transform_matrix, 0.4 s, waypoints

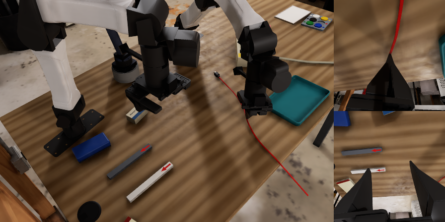R 282 -173 162, 0 -1 -100, 6 100 -1, 75. L 474 50 20, 16 -23 -96, 78 63 -2, 0. Camera 665 -533 661, -46 51 -72, 79 62 -6
right matrix: -0.998 0.061 0.003 0.282 0.061 0.998 -0.006 -0.173 -0.003 -0.006 -1.000 0.162; gripper: 0.075
left matrix: -0.611 0.775 0.160 0.474 0.742 0.631 -0.227 0.050 -0.277 -0.020 -0.961 0.020; gripper: 0.000

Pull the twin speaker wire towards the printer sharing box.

left matrix: -0.410 0.904 0.117 0.410 0.860 0.426 -0.280 0.083 -0.304 -0.014 -0.953 0.037
